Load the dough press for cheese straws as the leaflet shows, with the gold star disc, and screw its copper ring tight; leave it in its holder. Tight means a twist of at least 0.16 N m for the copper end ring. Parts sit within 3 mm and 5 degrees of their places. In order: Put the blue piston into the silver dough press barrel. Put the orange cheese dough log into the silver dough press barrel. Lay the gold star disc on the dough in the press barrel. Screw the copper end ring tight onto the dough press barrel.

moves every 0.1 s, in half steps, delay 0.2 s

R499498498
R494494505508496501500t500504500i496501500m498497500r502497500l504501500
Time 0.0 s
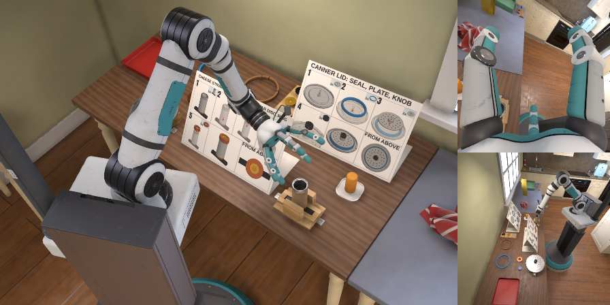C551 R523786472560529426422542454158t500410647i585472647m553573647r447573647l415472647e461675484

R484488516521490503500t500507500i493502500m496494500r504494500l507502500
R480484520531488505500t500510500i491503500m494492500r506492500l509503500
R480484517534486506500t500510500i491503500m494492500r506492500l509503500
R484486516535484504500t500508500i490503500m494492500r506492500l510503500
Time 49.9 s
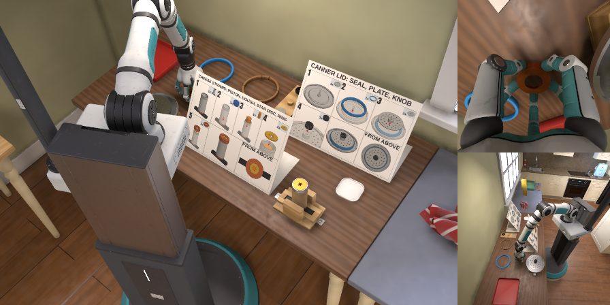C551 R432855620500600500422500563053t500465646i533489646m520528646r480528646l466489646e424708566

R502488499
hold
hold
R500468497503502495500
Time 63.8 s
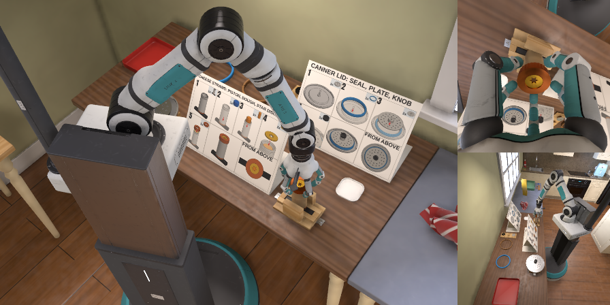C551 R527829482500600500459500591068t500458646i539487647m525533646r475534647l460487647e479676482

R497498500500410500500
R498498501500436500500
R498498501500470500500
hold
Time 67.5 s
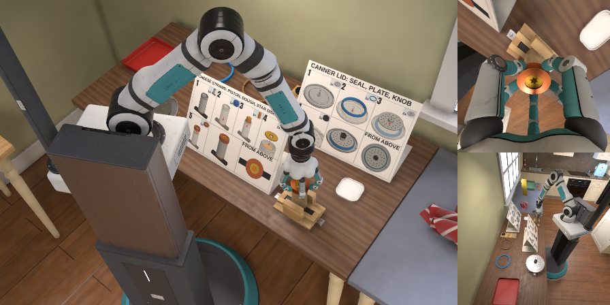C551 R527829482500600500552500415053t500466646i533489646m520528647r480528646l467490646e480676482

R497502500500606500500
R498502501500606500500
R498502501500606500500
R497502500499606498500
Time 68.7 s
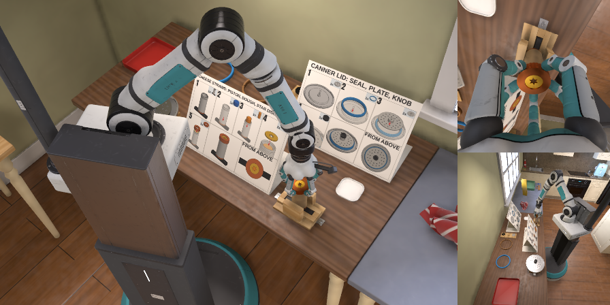C551 R527829482500600500403500476055t500465646i534489646m521529647r479528646l467489646e480677482

Rt500499500i499500500m500499500r500499500l501500500
Ri501500500m500501500r500501500l499500500
Rm500501500r500501500
Rt500499500i501500500m500501500r500501500l499500500
Ri501500500m501501500r499501500
Rt500495500i504499500m503504500r497504500l495498500
Rt500495500i505498500m503504500r497504500l495498500
Ri504499500
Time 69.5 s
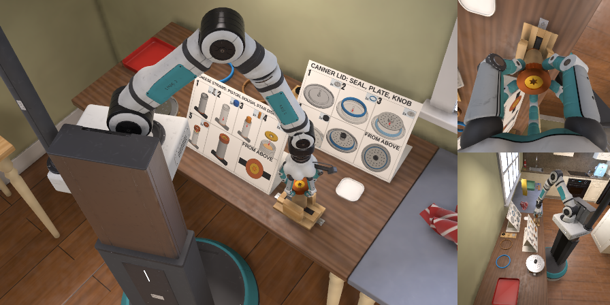C551 R527830482500600500403500476058t500463647i535488646m521530647r478530647l465489647e480677482

Rr499502500
R500498500500484500500m501500500
R498498501500456500500
R497498500500430500500
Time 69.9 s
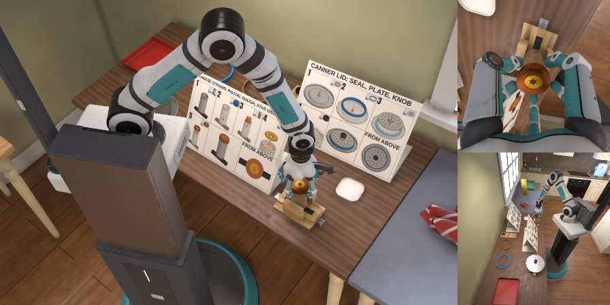C551 R527830482500600500403500475067t500458647i540487646m524534647r476533647l460487647e480677482

R497496500500414500500
R497496500500408500500
R498496501500406500500
R498498501500406500500
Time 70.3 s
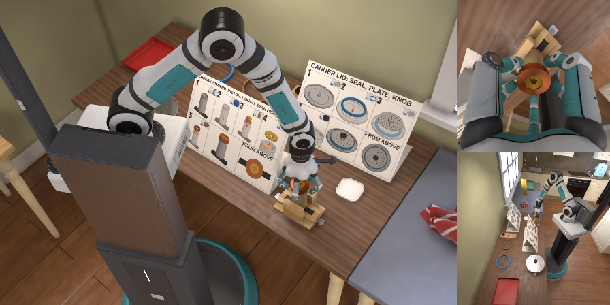C551 R527830482500600500424499435068t500458647i540487646m525534647r475534647l460487647e480677482

R499498498500406500500
R497498500500410500500
R497496500500420500500
R497498500500442500500
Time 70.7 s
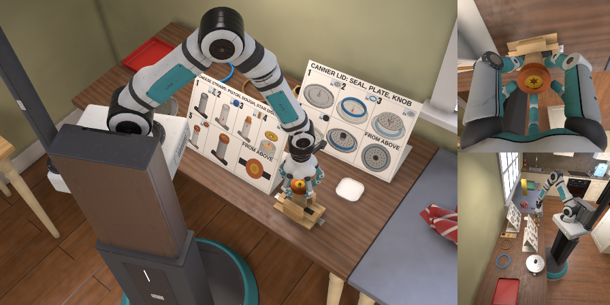C551 R527829482500600499485499401068t500458647i540487646m525534647r475534647l460487647e480677482

R497498500500472500500
hold
hold
hold
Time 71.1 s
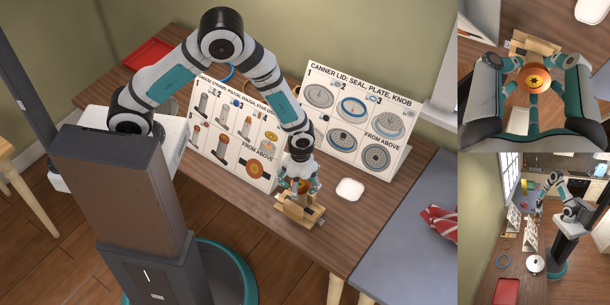C551 R527829482500600499527499404068t500458647i540487646m525534647r475534647l460487647e480676482

Rt500503500i497501500m497497500r502497500l503501500
Rt500507500i493502500m496496500r504494500l507502500
Rt500510500i491503500m497496500r503496500l506502500
Rt500505500i495501500m497495500r503496500l505502500
Rt500501500i500499500m497495500r503496500l505502500
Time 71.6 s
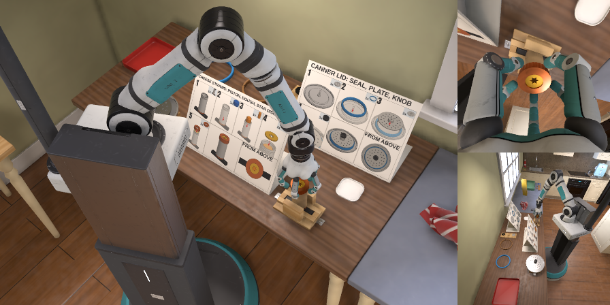C551 R527829482500600499527499404062t500461647i538488647m523532647r477532647l463488647e480676482

Rt500503499i496501499m498496499r502497499l503501499
Rt500508497i489503496m494492496r505493496l508503496
Rt500512495i483506493m491488493r508488494l513504494
R500500500502516499500t500513495m490487493r509488494l515505494
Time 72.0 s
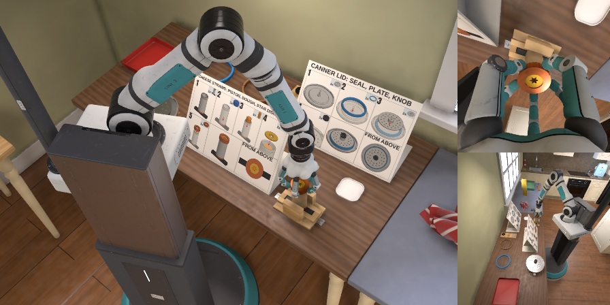C551 R527829482500600499527499404055t500465647i534489647m522529647r479529647l467489647e479676482

R500500500502546499500t500512496l514504495
R500500500500572500500m491488495
R498502501500588500500
R498504501500596500500t500511496
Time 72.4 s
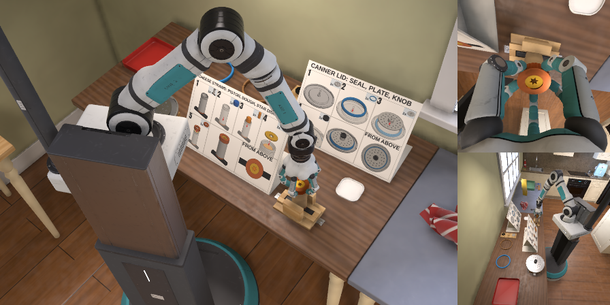C551 R527829482500600500505500400053t500466646i533489646m521528646r479528646l467489646e480676482

R499502498500598500500
R499502498500592500500
R497502500499584498500
R497502500499562498500
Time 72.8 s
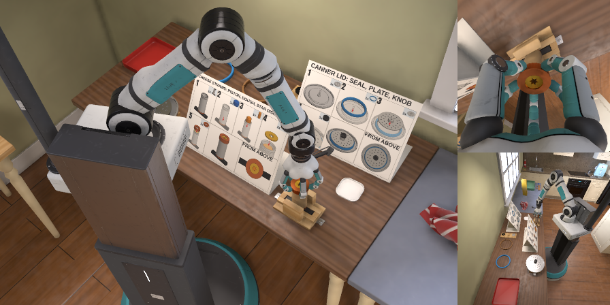C551 R527829482500600500439500420053t500466646i533489646m521528646r480528646l467490646e480677482

R497502500500530500500m488489494r507487495l514501495
Ri486509495m487490494l515499495
Rm486491494r504485495l515498495
Ri487511494m485491494l515497495
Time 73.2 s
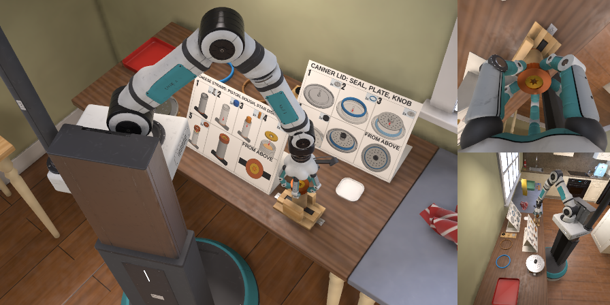C551 R527830482500600500416500446054t500466646i532486646m524527646r482530646l467492646e480677482

Rt500506498i493506498m493495498r502492498l508499498
Rt500499500i500499500m500499500r501500500l500501500
Rm501500500r500501500l499501500
Ri501500500m500501500l499500500
Rt500499500m500501500r499501500
Ri501500500m500501500l499500500
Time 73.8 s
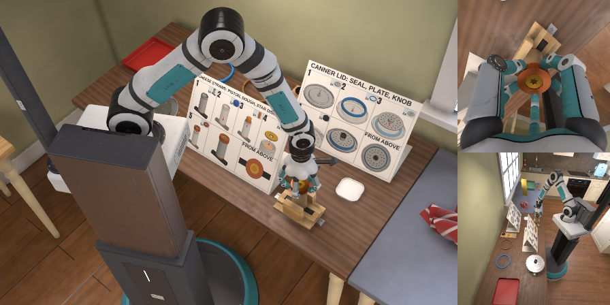C551 R527830482500600500415500447057t500464647i533485646m525528647r481531646l465492646e480677482

Rt500495500i505499500m502504500r497504500l496498500
Rt500491500i510499500m503508500r494506500l492495500
Ri508500500m502507500r494504500
Rt500496500i505501500
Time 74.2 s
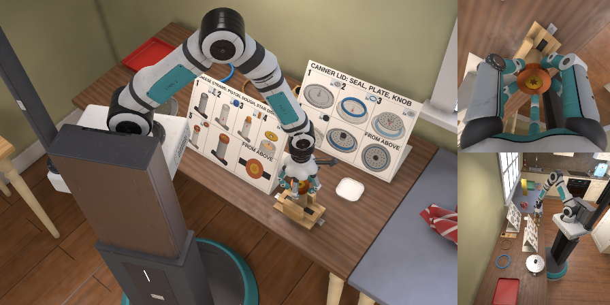C551 R527830482500600500415500447063t500461647i536485647m526530647r480534646l463491646e480677482

Rm500502500
Rm499501500r499500500
R500488500l500499500
R500468500
R496450498502496496500
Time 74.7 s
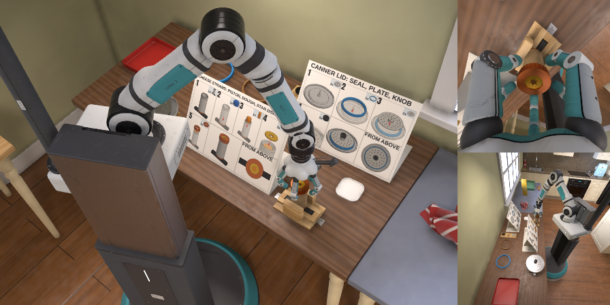C551 R527830482500600500415500447074t500455647i543486647m527536647r474536646l457487646e480677482

R492438496506492492500
R489430493510488487500
R488424492511484483500
R485424489513482481500
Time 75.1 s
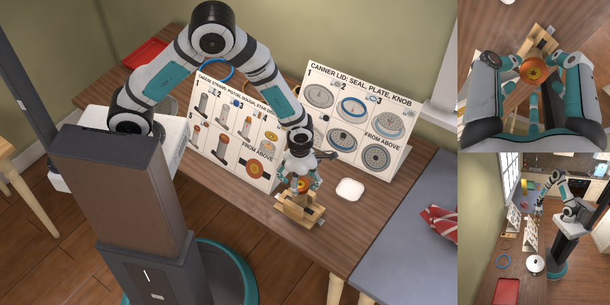C551 R527821482503600502417503444074t500455647i543486647m526536647r474536646l457486646e474670481

R484428487513482484500
R484436487511486485500
R487446490508490488500
R492462494505492493500
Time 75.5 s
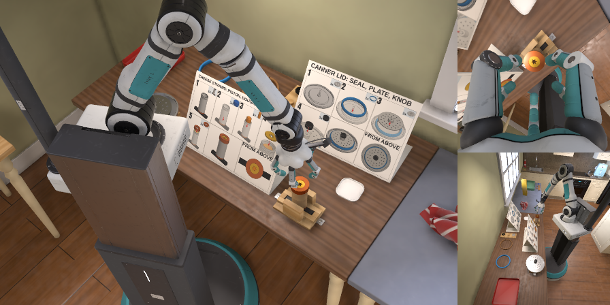C551 R524805480515598512426519436074t500455647i543486647m526537647r474536646l457486646e458659478

R496482498
hold
hold
R500500500
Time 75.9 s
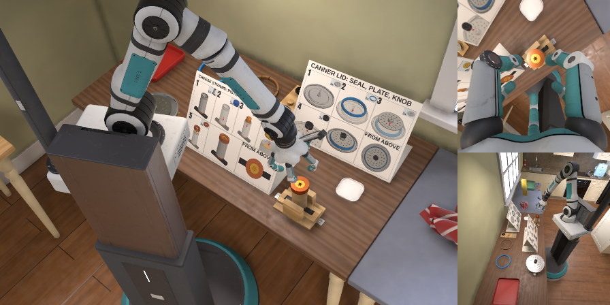C551 R523796478520596517431526432074t500455647i543486647m526537647r474536646l457486646e450654477

hold
hold
hold
hold
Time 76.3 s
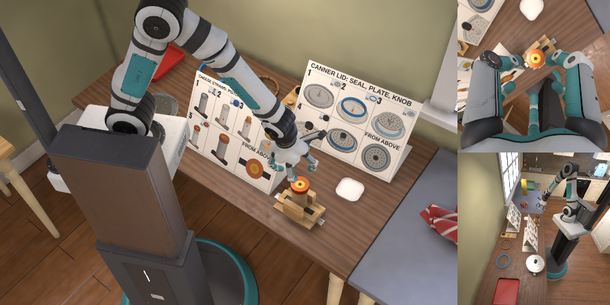C551 R523797478520597517431526432074t500455647i543486647m526537647r474536646l457486646e450655477

hold
hold
hold
hold
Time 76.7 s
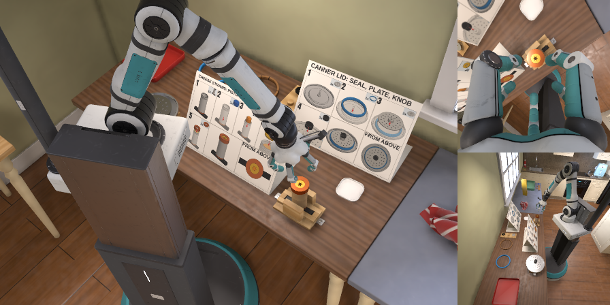C551 R523797478520597517431526432074t500455647i543486647m526537647r474536646l457486646e450655477

done
